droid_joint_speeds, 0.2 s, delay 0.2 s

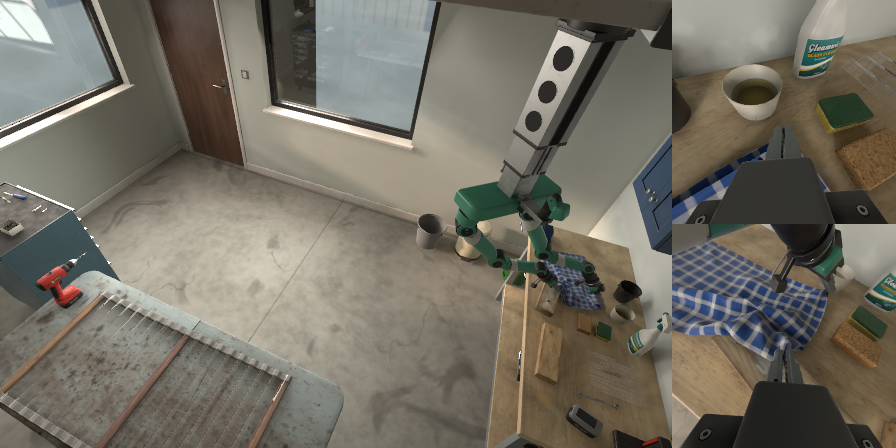R joints -61 40 51 8 -46 -22, 284 363 960, 26 67 -70, 96 -22 15, 4. L joints 48 28 64 31 -52 -30, 450 553 933, 73 20 -66, 40 -90 17, 2. Torso joints 372. Base. Camera 945 -1251 2569, -67 25 -70, 32 95 3

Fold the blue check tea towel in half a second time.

[0.08, -0.22, 0.38, 0.15, -0.07, -0.59, 1.00, -0.03, -0.10, 0.25, -0.08, 0.07, 0.62, 1.00, 0.000, 0.000, 0.000, 0.00]
